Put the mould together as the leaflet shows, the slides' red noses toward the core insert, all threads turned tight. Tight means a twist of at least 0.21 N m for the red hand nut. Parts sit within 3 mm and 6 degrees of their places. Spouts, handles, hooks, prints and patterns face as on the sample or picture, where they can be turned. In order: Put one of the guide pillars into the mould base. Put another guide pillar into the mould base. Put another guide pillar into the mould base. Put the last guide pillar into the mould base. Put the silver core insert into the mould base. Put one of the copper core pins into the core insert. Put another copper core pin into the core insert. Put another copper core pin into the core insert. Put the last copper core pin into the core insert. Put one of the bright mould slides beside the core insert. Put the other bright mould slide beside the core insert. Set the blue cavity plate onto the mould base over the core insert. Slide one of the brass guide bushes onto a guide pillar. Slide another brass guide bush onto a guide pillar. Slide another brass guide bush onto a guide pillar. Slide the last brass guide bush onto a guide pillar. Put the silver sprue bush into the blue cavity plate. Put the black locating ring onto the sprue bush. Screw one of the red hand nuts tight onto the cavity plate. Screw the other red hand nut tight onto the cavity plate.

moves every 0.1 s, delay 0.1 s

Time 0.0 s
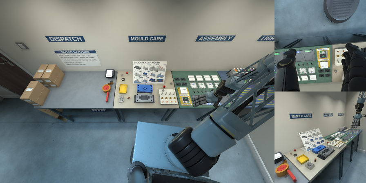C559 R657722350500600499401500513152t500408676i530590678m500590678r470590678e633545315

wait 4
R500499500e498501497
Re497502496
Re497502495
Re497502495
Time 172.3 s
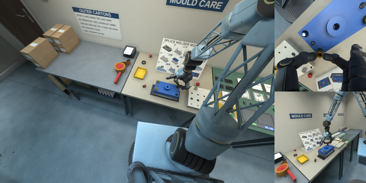C559 R587679371501600500446501584017t500477658i530606672m500517659r470608670e577513308

Rt500508496i500501499m500488494
R500501500t500499500i500501500m500499500
R500500500m500501500
R500497500t500499500i500501499
R500493500t500498500m500502500
R500490500t500497500i500504497m500504500r500504497
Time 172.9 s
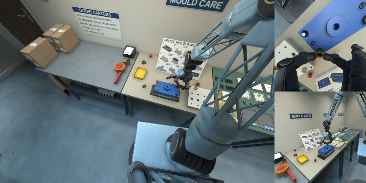C559 R587677371501600500446501584019t500476657i530606671m500518660r470608670e577513307

R500492500t500495500i500512492m500506500r500508495
Rt500497500i500514490m500506500r500506495
Ri500512491r500511491
Rr500511491
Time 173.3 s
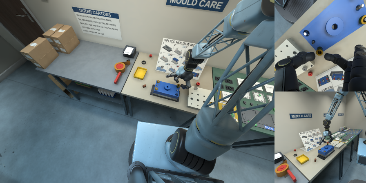C559 R587675371501600500446501584028t500473657i530617663m500524660r470613667e577512306

Rt500504501i500506494m500498501r500510491
R499501499t500506501i500504496m500496501r500506495
R499502499500500501500m500495500
R499502500t500504500m500495500
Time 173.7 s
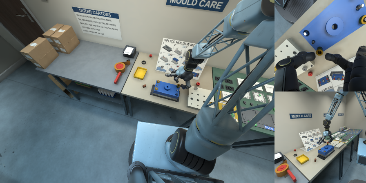C559 R587676371501600500446501584023t500476658i530620661m500522660r470624657e577512306

R500502500t500503500m500495500
R500502500t500503500m500495500
R500503500t500503500
R500508500t500500499m500497499
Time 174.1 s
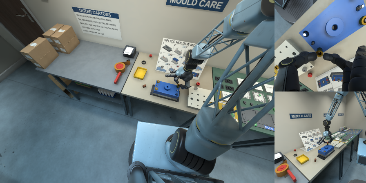C559 R587677371501600500446501584014t500479658i530620661m500517660r470625657e577512307

R500514500t500505497i500501499m500490495r500495504
R500516500t500502500i500504496m500500501r500500499
R500518500t500501500i500503497m500498500r500499501
R500520499t500503500i500501499m500495500r500495504
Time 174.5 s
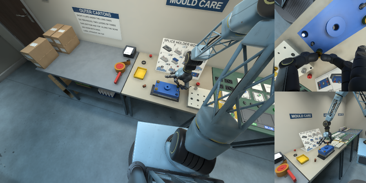C559 R587680372501600500446500584003t500484654i530619662m500510655r470622659e578514310

R499523499t500505500i500497503m500490498
R499523498t500504501i500494504m500490498r500492506
R499520498i500494505m500495500r500492506
R499519499t500499505i500492506m500500504r500492505
